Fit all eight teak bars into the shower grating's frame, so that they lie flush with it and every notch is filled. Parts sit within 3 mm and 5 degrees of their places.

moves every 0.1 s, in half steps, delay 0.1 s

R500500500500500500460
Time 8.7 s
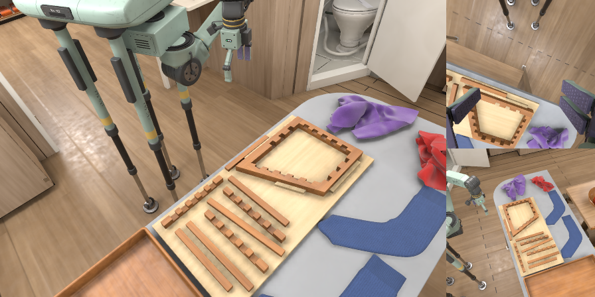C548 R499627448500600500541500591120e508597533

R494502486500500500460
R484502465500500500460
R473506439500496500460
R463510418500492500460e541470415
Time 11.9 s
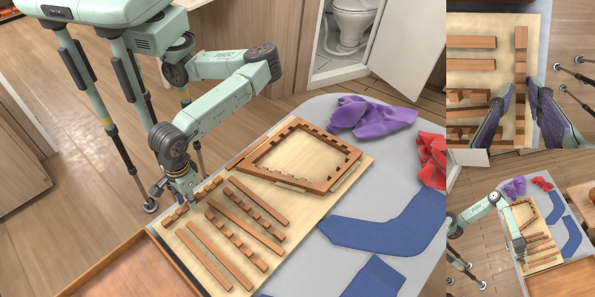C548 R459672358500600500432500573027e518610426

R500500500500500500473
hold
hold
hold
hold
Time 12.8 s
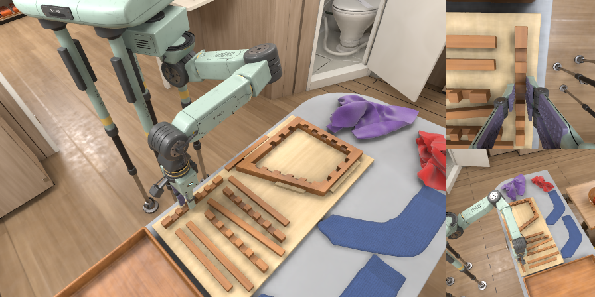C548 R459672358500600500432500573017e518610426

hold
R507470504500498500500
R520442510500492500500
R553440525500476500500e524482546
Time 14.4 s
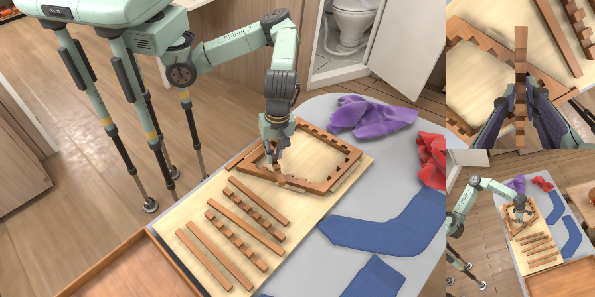C548 R526660387499600501402500482017e534607476

R615502552501450498500
R616502550501450498500
R609506547501454498500
R585520537501464498500
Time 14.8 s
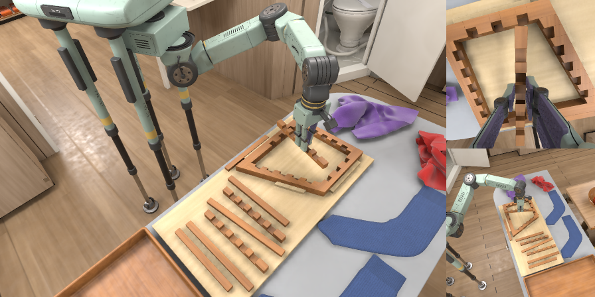C548 R550660398499600501415499447017e534608486

R557532525501476498500
R526524511501488498500
hold
R498500499
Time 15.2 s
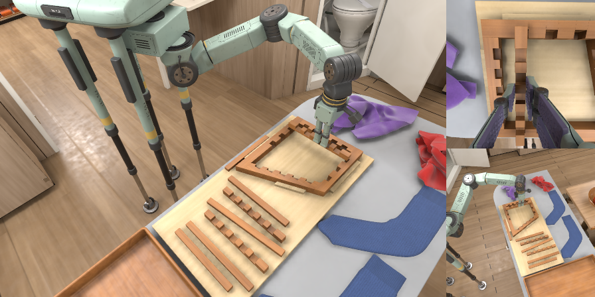C548 R563665404499600501427500432017e535610489

hold
hold
hold
R498502499
R496506498
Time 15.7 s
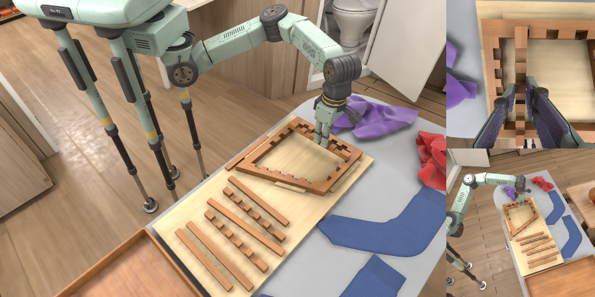C548 R563665404499600501427500432017e535610489

R496508498499502502500
R496506498
hold
R503502499
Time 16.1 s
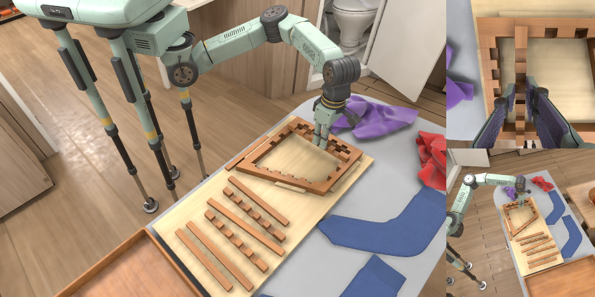C548 R563666404498600501427499432017e535611489

R504502500499500497500
R501504498
R499504497
R500506500498500499500
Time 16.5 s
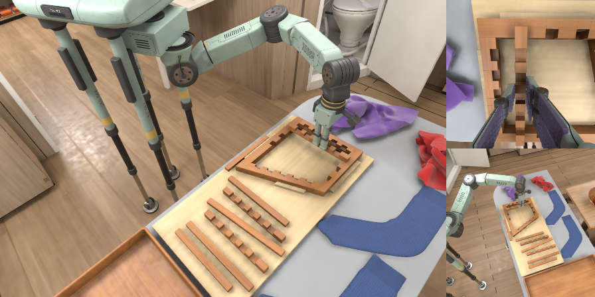C548 R563667403500600501427500432017e535611489

R499508502
R499508502
R500508500
R500508500
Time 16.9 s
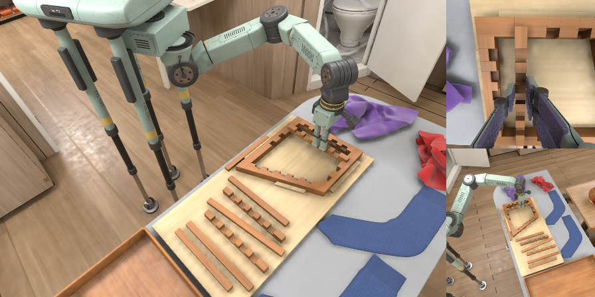C548 R563669404500600500427500432017e535612490

R500510500
R500510500
R500508500
R500506500
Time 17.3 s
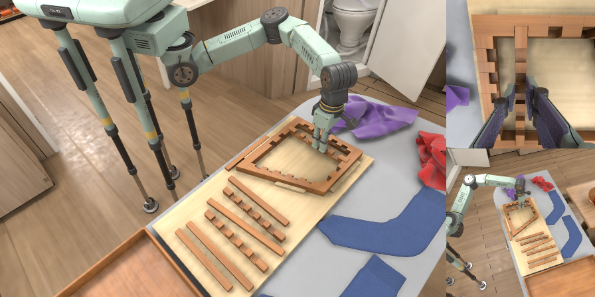C548 R563671404500600500427500432017e535613490

hold
hold
R500500500500500500511
hold
hold
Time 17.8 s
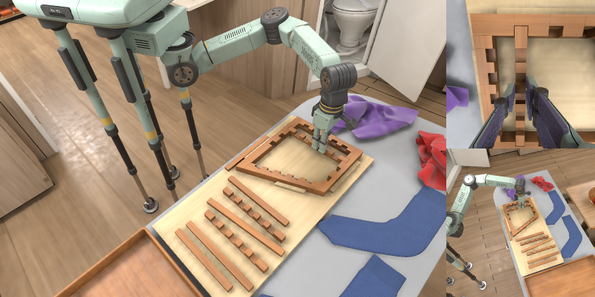C548 R563671404500600500427500432017e535613490

hold
R500498500
R498472499
R493444492
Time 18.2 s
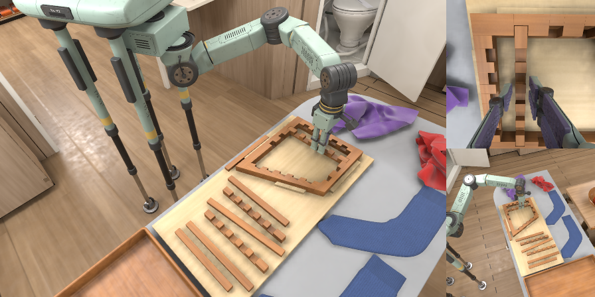C548 R563671404500600500427500432028e535613490

R465444462
R435462429
R419482409
R416494405
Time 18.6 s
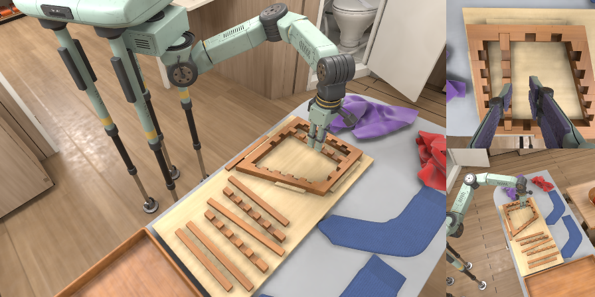C548 R556661396500600500427500432028e534608483

R413500406
R415500407
R412500404
R414500404
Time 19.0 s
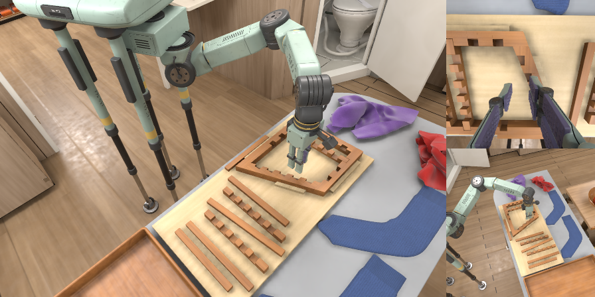C548 R537660375500600500427500432028e533606465

R412500404
R412500404
R413500406
R415502407
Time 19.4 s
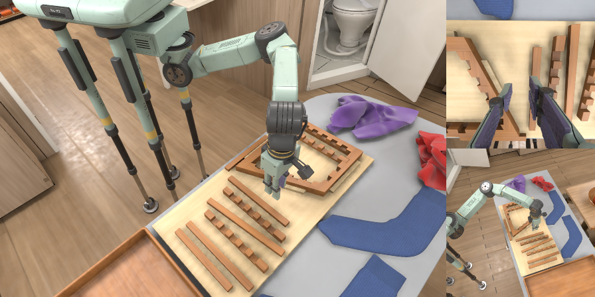C548 R519660355500600500427500432028e526606444

R414502404497502501500
R419502409
R427504422
R443508440
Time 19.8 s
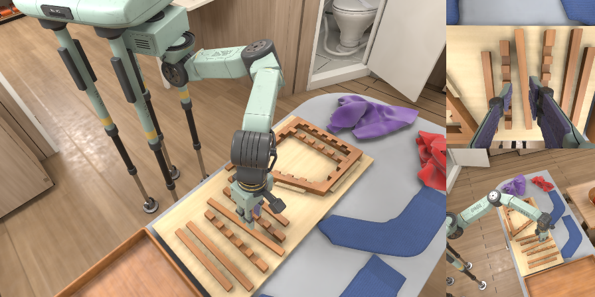C548 R501660335499600500426500433028e515608424

R472508468
R492504489
hold
hold
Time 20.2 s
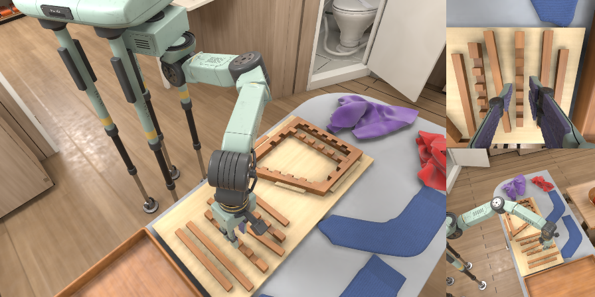C548 R493662327500600500426500433028e508610415

R503522499
R504544500501500498500
R504550500
R501542498
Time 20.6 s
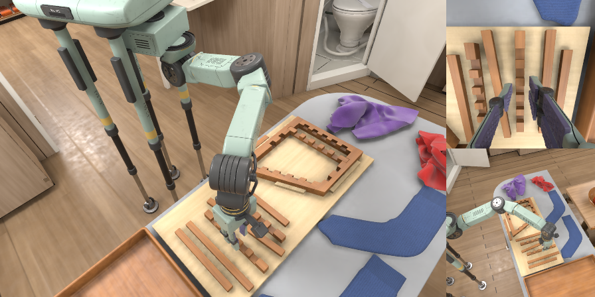C548 R493666327500600500426500433028e509611416

R500526500
hold
hold
R500500500
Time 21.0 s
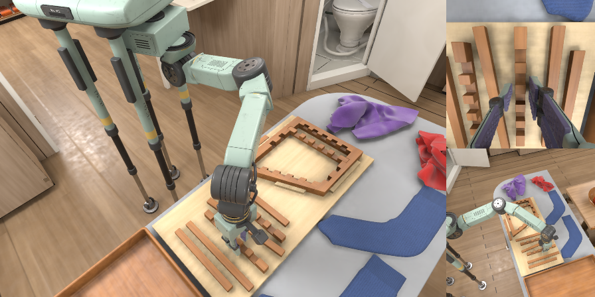C548 R493672326500600500426500433028e510614415

R500500500500500500472
hold
hold
hold
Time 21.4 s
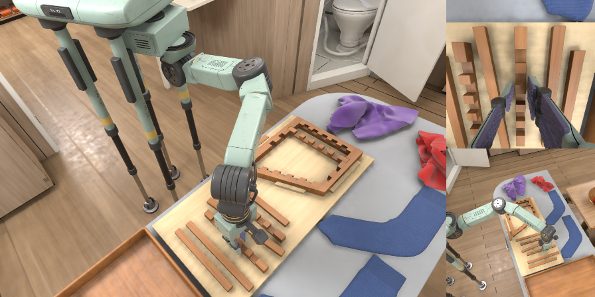C548 R493672326500600500426500433020e510614415

hold
hold
hold
hold
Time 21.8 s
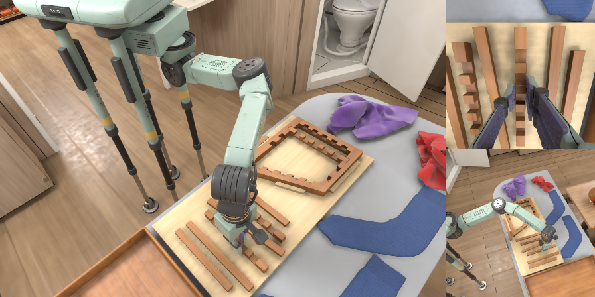C548 R493672326500600500426500433017e510614415

hold
hold
R504472505
R512446513
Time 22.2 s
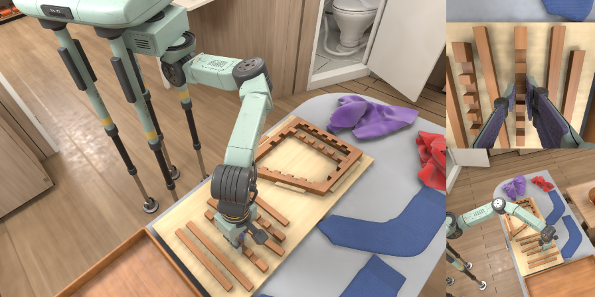C548 R493672327500600500426500433017e510614415

R534438540
R556452567
R573472582
R576490588
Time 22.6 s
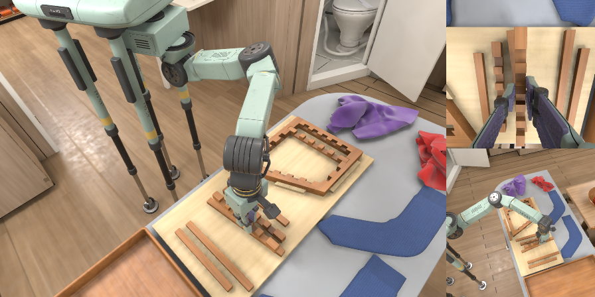C548 R502660336501600499426500433017e515608424

R579500592e556500592
R578502594
R578502594503500504500
R575500590
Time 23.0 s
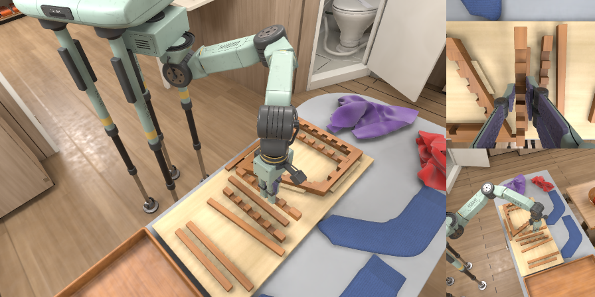C548 R519660356500600499426500433017e526606444

R577502591
R580502590
R580502590
R572508584
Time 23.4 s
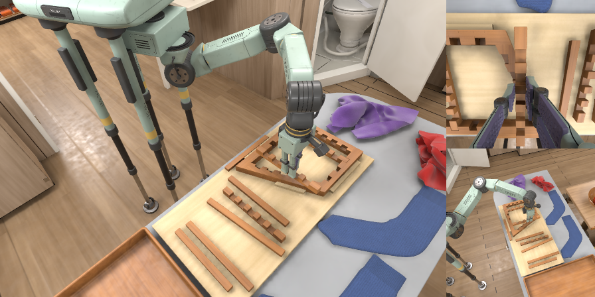C548 R535660376499600500426499433017e533606463

R555520564
R534530540
R515524519
hold
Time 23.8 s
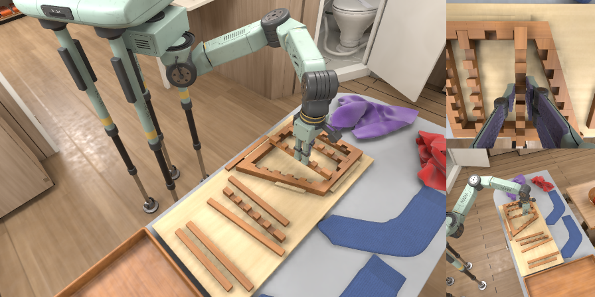C548 R546665388499600500426499433017e535609477

hold
hold
hold
R498504499
R498508499503500499500
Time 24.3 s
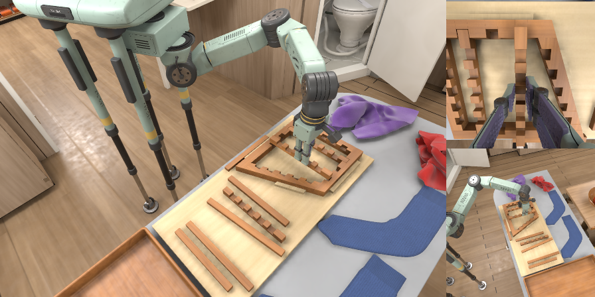C548 R546665388499600500426500433017e535609477

R499508497
hold
R500502500
R504502502498500499500
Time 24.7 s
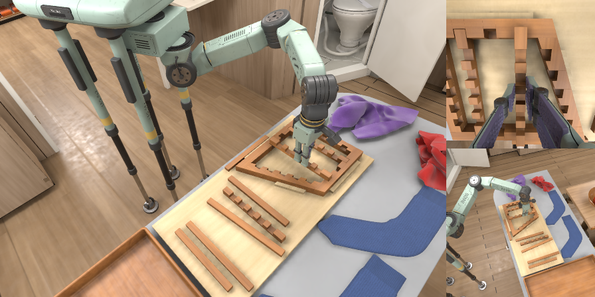C548 R546666387500600502426501433017e535609476

R503502499
R499502497
R498506499
R500508500498500499500
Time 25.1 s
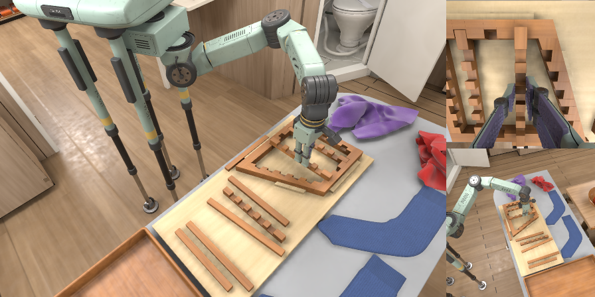C548 R546667387500600501426501433017e535610477

R501508503
R500508500
R500510500
R500510500
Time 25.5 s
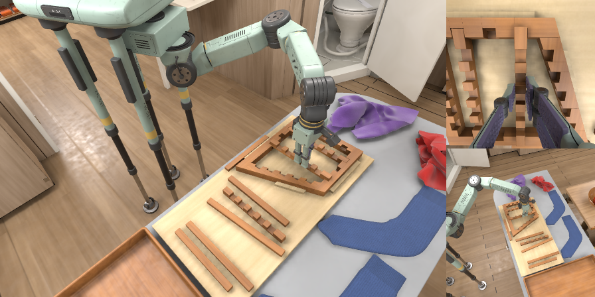C548 R546669388500600500426500433017e535610477

R500508500
R500508500
R500508500
hold
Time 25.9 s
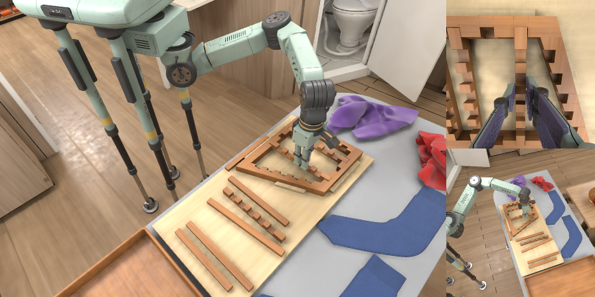C548 R546671388500600500426500433017e536611477

hold
hold
R498500499500500500511
hold
R500500500
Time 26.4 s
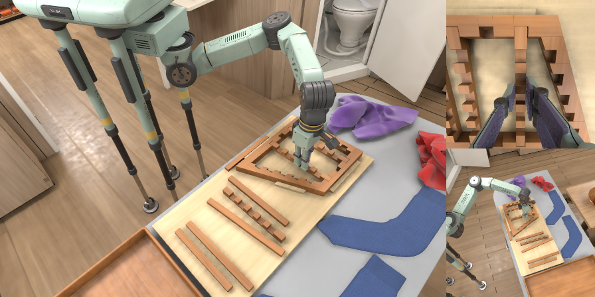C548 R546671388500600500426500433017e536612477

hold
hold
hold
R498486499
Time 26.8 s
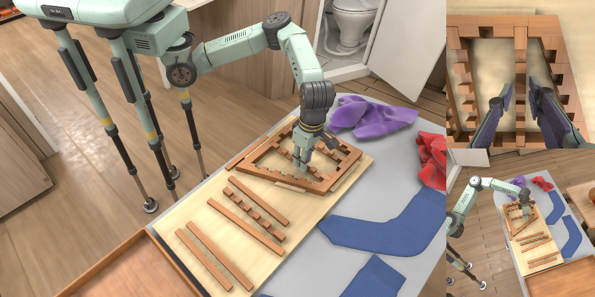C548 R546671388500600500426500433028e536612477

R497458496
R480444478
R450452448
R429472423
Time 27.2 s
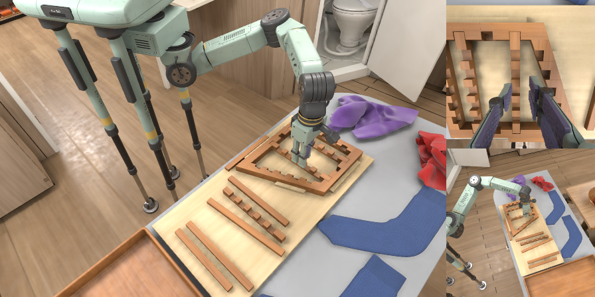C548 R543663384500600500426500433028e534608475

R420488414
R420496414
R418500411
R418502411
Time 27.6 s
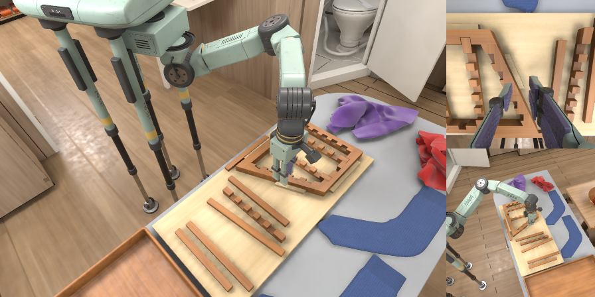C548 R526660366500600501426501433028e531605458

R418502413
R429504423497500501500
R442508439
R465510462
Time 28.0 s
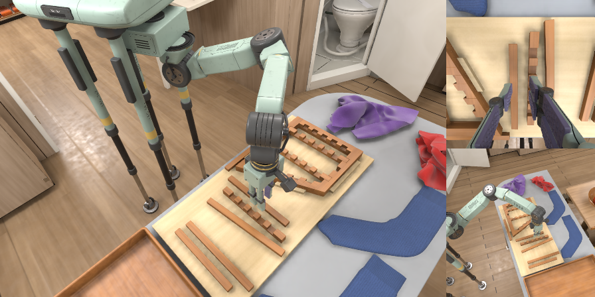C548 R509661348500600500426500433028e524606439

R486504484
R497500496
hold
hold
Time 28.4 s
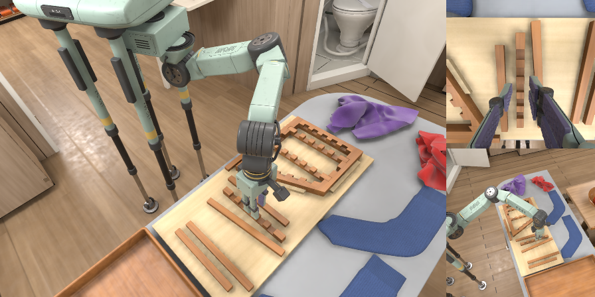C548 R506662345500600500426500433028e522607434

R500522500
R500544500
R502550501
R502542501
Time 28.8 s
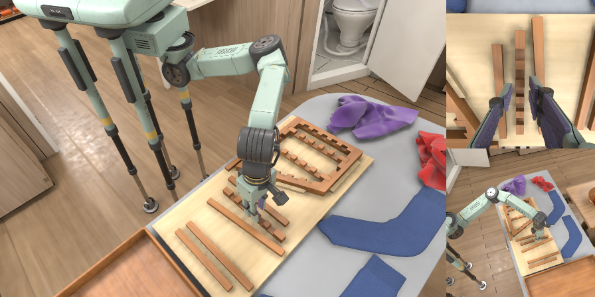C548 R506668345500600500426500433028e522609434

R500524500
R500510500
R500502500
R500502500500500500472
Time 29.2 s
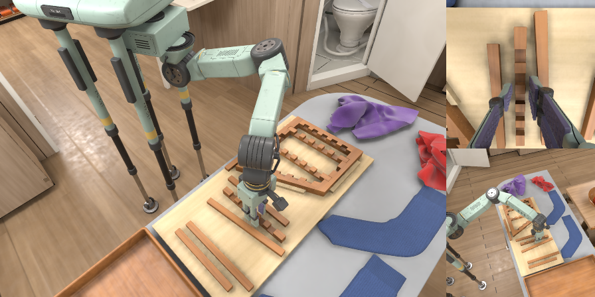C548 R506672345500600500426500433028e523611434

hold
hold
hold
hold
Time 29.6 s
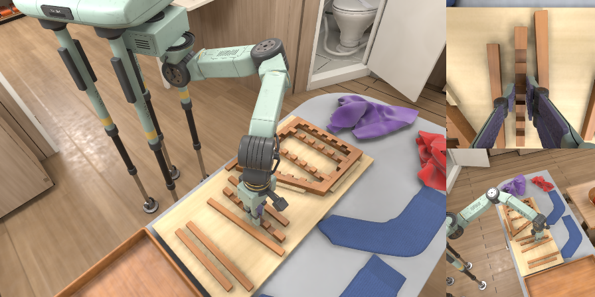C548 R506672345500600500426500433018e523611434

hold
hold
hold
hold
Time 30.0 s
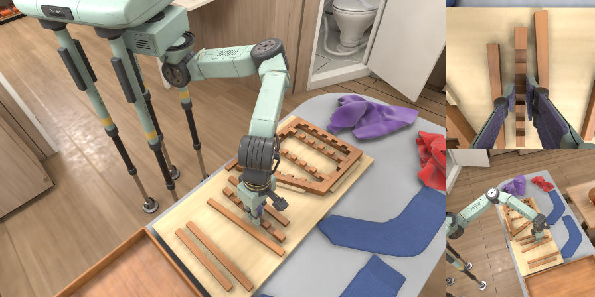C548 R506672345500600500426500433017e523611434

hold
R504472505
R514444516
R538438540
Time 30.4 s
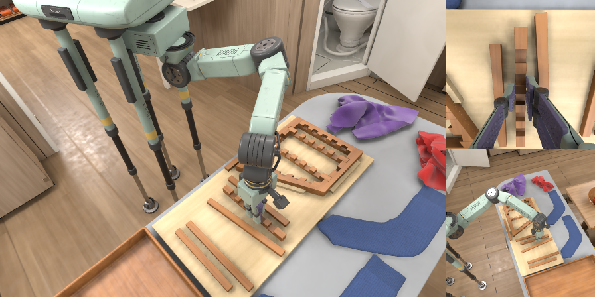C548 R507669346500600499426500433017e523611435

R563452566
R578474580
R583492587
R584500590
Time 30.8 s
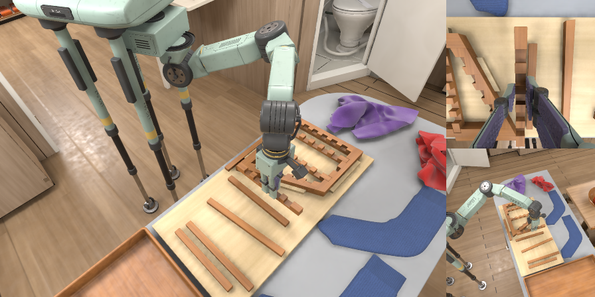C548 R521660360500600499426499433017e528605448

R583500587504500502500
R583500587
R583502587
R584504590
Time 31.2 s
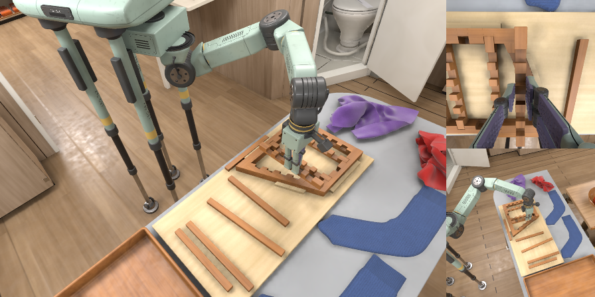C548 R538660379499600500426499433017e533606467

R577508582e509516570
R560520562
R536530539
R516522517
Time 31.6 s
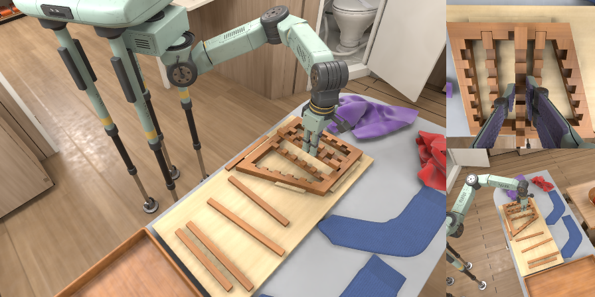C548 R553663395499600500426499433017e535609482

R504508505
hold
hold
R498502499
R498506499499500502500
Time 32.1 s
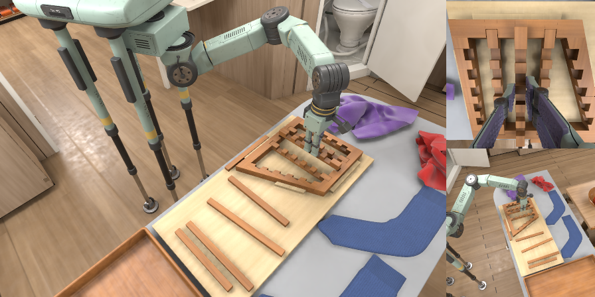C548 R554665396499600500426500433017e535610484

R498508499
R499506497
R501504498
R504502500
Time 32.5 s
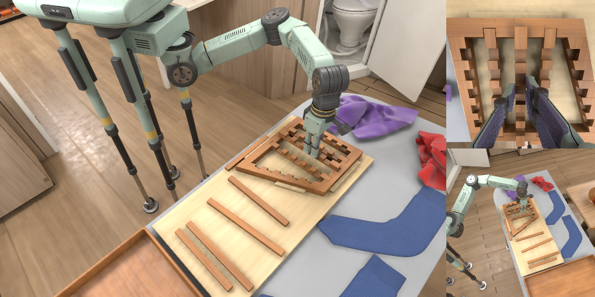C548 R554667396499600500426499432017e535611484

R504502500
R501502498
R498504499499500497500
R498506499
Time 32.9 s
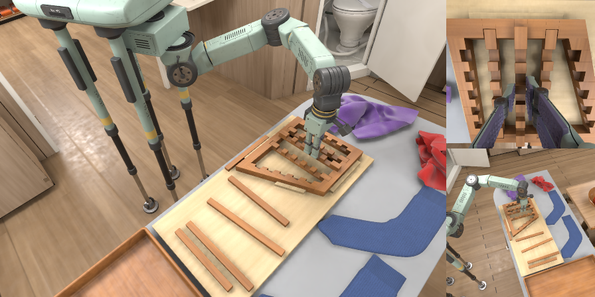C548 R554667395498600500426499433017e536611483

R499508502
R499510502
R500510500
R500508500
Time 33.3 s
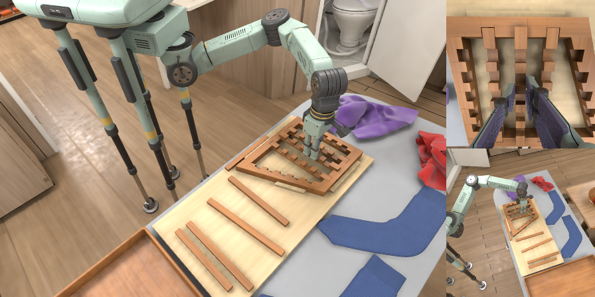C548 R554669396499600500426499432017e536612484

R500508500
R500508500
R500508500
hold
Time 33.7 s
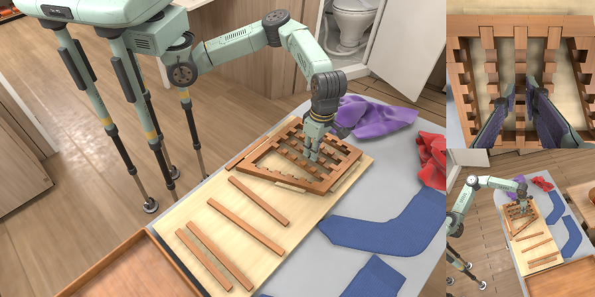C548 R554671395499600500426499432017e536613484

R500502500
R500502500
hold
hold
R500502500500500500511
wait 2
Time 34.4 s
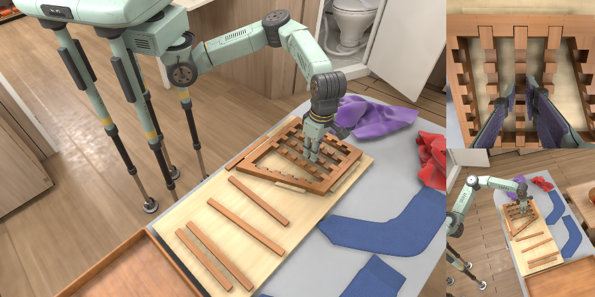C548 R554671395500600500426499432018e536613484

hold
R500484500
R496456498
R478448477
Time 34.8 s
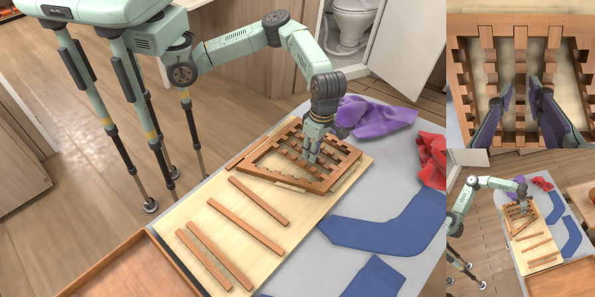C548 R554670396499600500426499432028e536613484

R449460442
R427480418
R420492410
R420500410
